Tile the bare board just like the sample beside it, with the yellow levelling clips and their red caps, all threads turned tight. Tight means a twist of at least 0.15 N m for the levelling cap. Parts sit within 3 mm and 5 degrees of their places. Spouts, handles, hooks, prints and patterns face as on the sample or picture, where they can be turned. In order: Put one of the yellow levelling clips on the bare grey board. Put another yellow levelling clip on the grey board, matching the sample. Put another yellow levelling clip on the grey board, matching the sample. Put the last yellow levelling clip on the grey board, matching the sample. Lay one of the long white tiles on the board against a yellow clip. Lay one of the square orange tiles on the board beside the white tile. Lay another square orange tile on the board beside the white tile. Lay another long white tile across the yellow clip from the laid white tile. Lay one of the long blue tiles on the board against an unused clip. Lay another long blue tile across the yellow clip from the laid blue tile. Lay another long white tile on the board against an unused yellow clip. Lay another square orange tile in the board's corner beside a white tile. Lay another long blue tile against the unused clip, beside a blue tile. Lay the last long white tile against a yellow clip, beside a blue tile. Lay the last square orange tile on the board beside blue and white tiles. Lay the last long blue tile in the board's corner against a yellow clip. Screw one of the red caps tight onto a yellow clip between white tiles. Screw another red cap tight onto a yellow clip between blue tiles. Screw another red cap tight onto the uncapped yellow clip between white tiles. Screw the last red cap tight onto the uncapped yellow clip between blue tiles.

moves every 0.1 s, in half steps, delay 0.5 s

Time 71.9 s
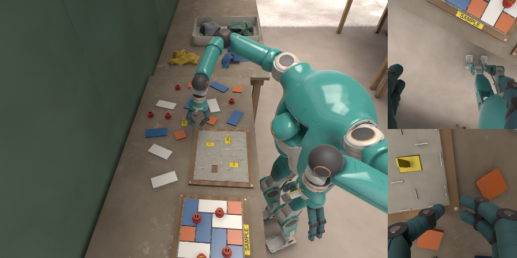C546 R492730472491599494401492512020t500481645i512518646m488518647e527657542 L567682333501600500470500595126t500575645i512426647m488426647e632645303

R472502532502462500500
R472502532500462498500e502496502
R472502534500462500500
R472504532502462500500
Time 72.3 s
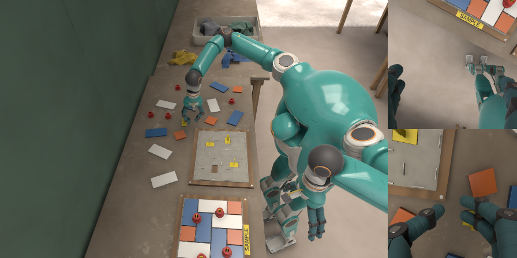C546 R486730479493599491402492484020t500481645i512518646m488518647e530657545 L567682333501600500470500595126t500575645i512426647m488426647e632645303

R474508532502462500500
R475512527500464500500
R479514525500468500500
R488510514500480500500
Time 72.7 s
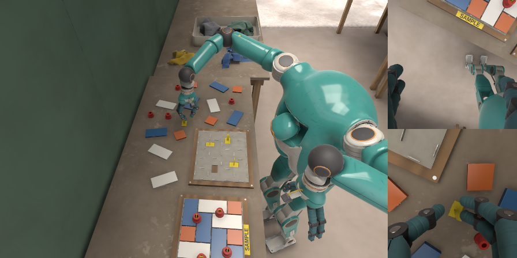C546 R479731486497599491410493457020t500481645i512518646m488518647e531658546 L567682333501600500470500595126t500575645i512426647m488426647e632645303

hold
R500500500
hold
R500502500t500504500i500497500m500496500
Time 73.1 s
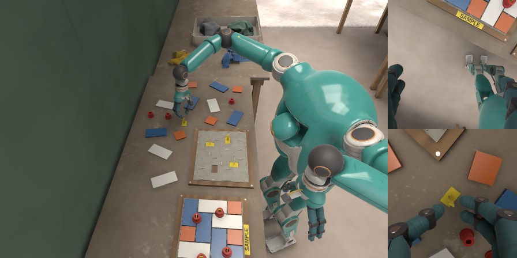C546 R474733493499600490425493434020t500481645i512518646m488518647e530659546 L567682333501600500470500595126t500575645i512426647m488426647e632645303

R498512502t500502500i500499500m500498500
R498524502t500506498i500496499m500495498
R498532502t500501500i500500501m500499500
R498532500t500503499i500498499m500497499
R500524500t500499501i500499501m500500501
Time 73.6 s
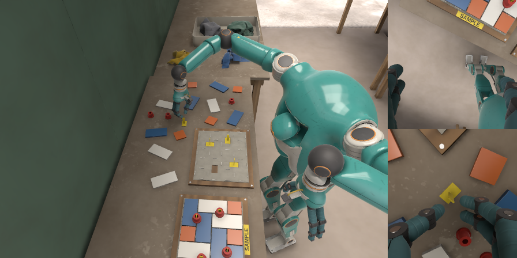C546 R473734494499600490429493430020t500481645i512518646m488518647e530660546 L567682333501600500470500595126t500575645i512426647m488426647e632645303

R500516502t500501500i500498500m500499500
Rt500499501m500501501
R500502500
hold
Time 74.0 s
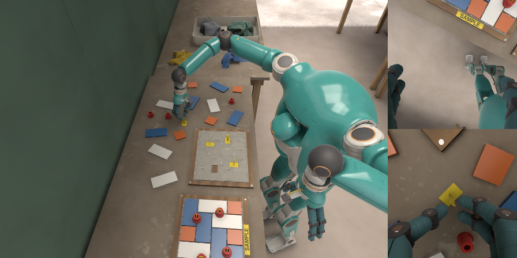C546 R472739494500600490429493430013t500485645i512516646m488514646e529662546 L567682333501600500470500595126t500575645i512426647m488426647e632645303

hold
Rt500504500i500496500m500495500
Rt500505500i500495500m500494500
Rt500505500m500494500
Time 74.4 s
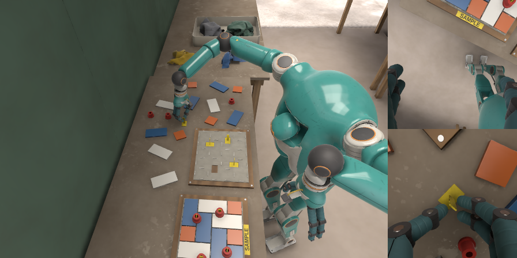C546 R472742494499600490429493430012t500485645i512514646m488514647e529663545 L567682333501600500470500595126t500575645i512426647m488426647e632645303

Rt500505500i500495500m500494500
Rt500505500i500495500m500495500
Rt500505500i500495500
Rt500503499i500498499m500497499
Rt500506497i500496498m500495498
Ri500495498m500494498
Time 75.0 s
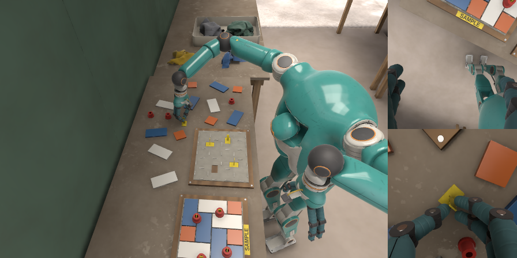C546 R472742494499600490429493430004t500489646i512510647m488509647e529663545 L567682333501600500470500595126t500575645i512426647m488426647e632645303

Rt500506497i500495498m500495498
Rt500505498
R500498498m500496498
R501484494
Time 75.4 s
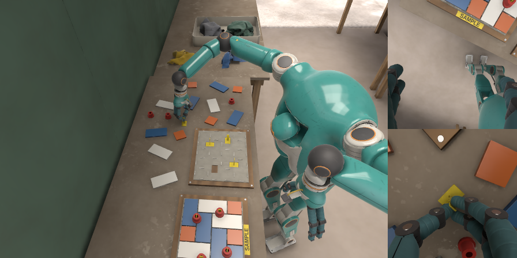C546 R472742494499600490429493430000t500493646i512506647m488505647e529663545 L567682333501600500470500595126t500575645i512426647m488426647e632645303

R506470485
R517468462502502498500
R530476438503504496500
R539484414503506496500e476492467
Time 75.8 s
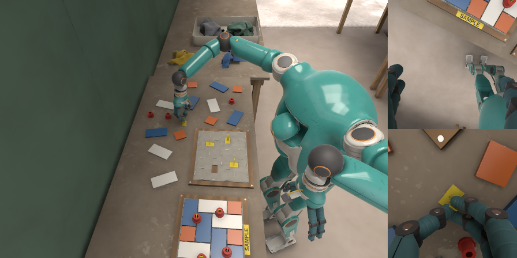C546 R472742494499600490429493430000t500495645i512506646m488503646e529663545 L567682333501600500470500595126t500575645i512426647m488426647e632645303

R544490404503506496500i500495498e470494457
R546494399504504498500e465500450
R548500399503504496500e463506444
R547500397503506496500e464508436
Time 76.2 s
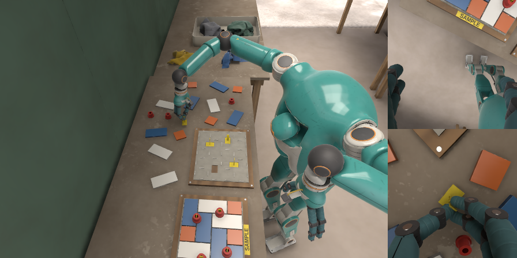C546 R474737490500600491429493430000t500494645i512506646m488503646e529662545 L567682333501600500470500595126t500575645i512426647m488426647e632645303

R545496397503506496500e465506430
R545498397501506496500e468506423
R548504399501506496500
R546498399501504496500
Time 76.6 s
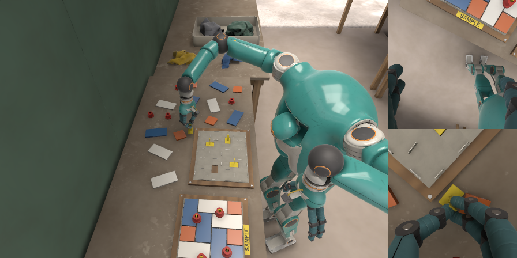C546 R484734471502600494426497433000t500494645i512506646m488503646e522661536 L567682333501600500470500595126t500575645i512426647m488426647e632645303

R546502401503504496500
R542500406503506496500
R537498415
R532500431500504498500e496500434
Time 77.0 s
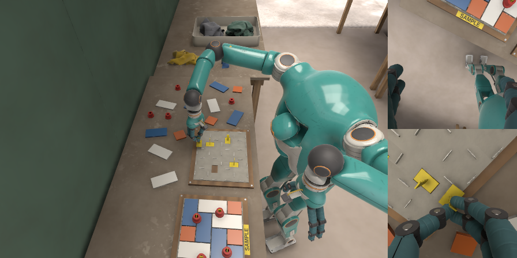C546 R494735448506600496423502436000t500494645i512506646m488503646e515663521 L567682333501600500470500595126t500575645i512426647m488426647e632645303

R524500451
R513500472500502498500
hold
R500500500
